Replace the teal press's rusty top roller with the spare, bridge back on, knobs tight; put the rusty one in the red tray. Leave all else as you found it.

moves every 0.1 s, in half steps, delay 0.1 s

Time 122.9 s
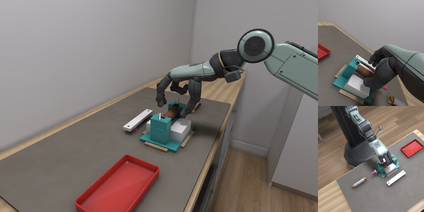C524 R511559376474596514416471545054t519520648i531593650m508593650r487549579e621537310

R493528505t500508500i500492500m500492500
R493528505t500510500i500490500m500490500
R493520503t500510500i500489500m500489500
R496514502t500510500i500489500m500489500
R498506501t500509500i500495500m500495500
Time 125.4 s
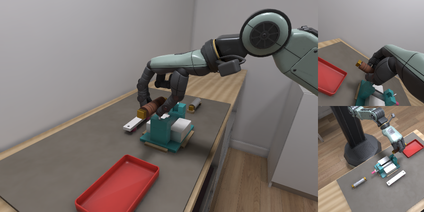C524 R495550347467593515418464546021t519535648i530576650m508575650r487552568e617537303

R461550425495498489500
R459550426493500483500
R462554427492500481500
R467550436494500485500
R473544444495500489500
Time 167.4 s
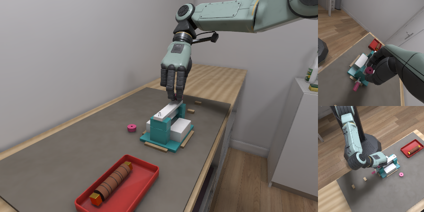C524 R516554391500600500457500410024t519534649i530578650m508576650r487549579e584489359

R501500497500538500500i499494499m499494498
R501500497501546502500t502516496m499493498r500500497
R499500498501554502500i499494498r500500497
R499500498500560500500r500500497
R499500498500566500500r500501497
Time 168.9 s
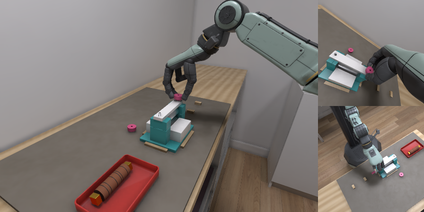C524 R517554391500600500425500566021t518536649i530577649m508575650r486552568e605528324

R496500500502570499500
R496500500500572500500
R496500502499574498500
R496500502501574497500
R496500502501576497500
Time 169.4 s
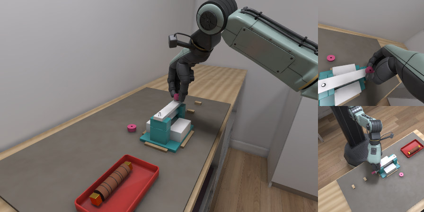C524 R517554391499600499485501599021t518536649i530577649m507575650r486552568e595524321

R496500502501578497500
R496500502501580497500
R496500502501576497500
R497500503499572498500
R499500503499566498500
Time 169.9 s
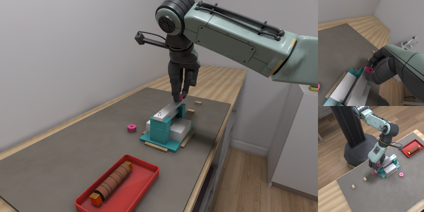C524 R516554391499600500555500584021t518536649i530577649m507576650r486552568e578509326

R499500503499560498500
R499500503499554498500
R499500503499548498500
R499500503500542500500
R499500503500534500500
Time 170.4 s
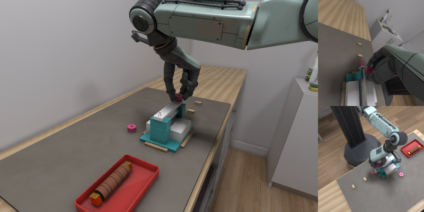C524 R516554391500600500590500544021t518536649i530577649m507576650r486552568e566490334

R499498503497526499500
R501498502497518499500
R501498502500510500500
hold
hold
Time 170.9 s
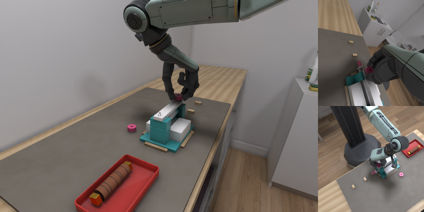C524 R516554391500600500596500527021t518537649i530577649m507576650r486552568e561477339

hold
Rt502508498i500497499m500496498
R501500502500496500500t499500500i500500501m500499500
R501500502500488500500t500499500i500501500m500501500
R501500502500482500500
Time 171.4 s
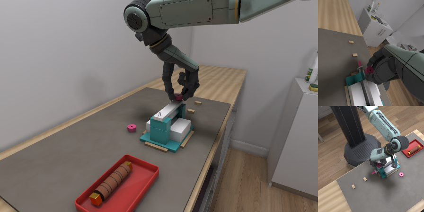C524 R516554391500600500595500531024t518535649i530578650m507577650r486552568e563481337

R501500502500478500500t501500500i500501500m500501500
R500502500500470500500t500499500i500502500m500501500
R502502499500462500500t500495500i500505500m500506500r500500501
R502500499500456500500t501494499i500505500m500506499r500498505
R499500498502450499500i500503500r501497508
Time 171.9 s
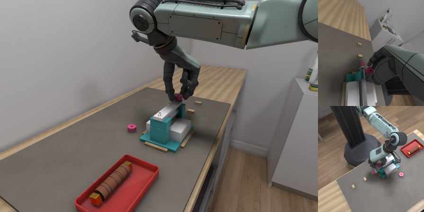C524 R516554392500600499581501559033t518530649i530583650m507582650r486551569e571499331

R499500498502444499500t501499500m501501500r501497508
R500502500500436500500i500499500r500499506
R500502500500430500500r500500504
R502500499500426500500t500501500m500499500
R502500499501424502500
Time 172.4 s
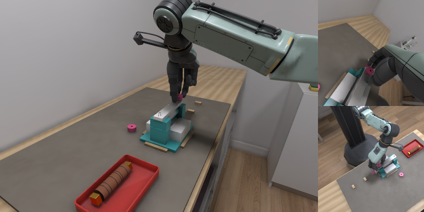C524 R516554391501600499530500595035t519529649i530583650m508583650r487548579e585517323

R500502500501422502500
R500500500500422500500
R501500502500424500500
R500502500499428503500
R500502500499430503500
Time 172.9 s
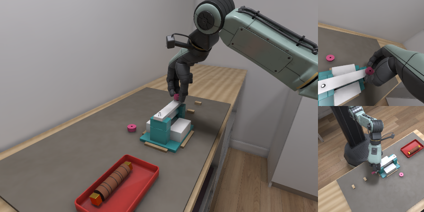C524 R516554391501600500458500591034t519529649i530583650m508583650r487548579e601527322

R500500500498430501500
R500500500498430501500
R498500501499430503500
R498502501498430501500
R500502500498430501500
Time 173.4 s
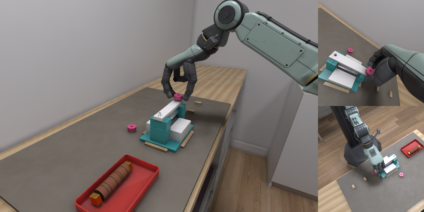C524 R516554391501600501410500544034t519529649i530583650m508583650r487548579e605527328

R500500500498430501500
R499500503498428501500
R499500503497428499500
R500500500497424499500
R500498500497422499500
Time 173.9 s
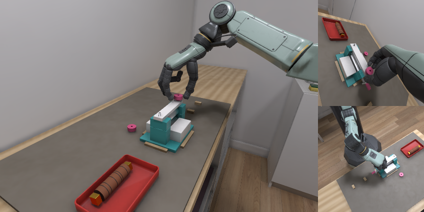C524 R516554391500600501401501483034t519529649i530583650m508583650r487548579e602521338

R500498500497426499500
R500498500497432499500
R500498500498438501500
R500498500498444501500
R500498500500450500500
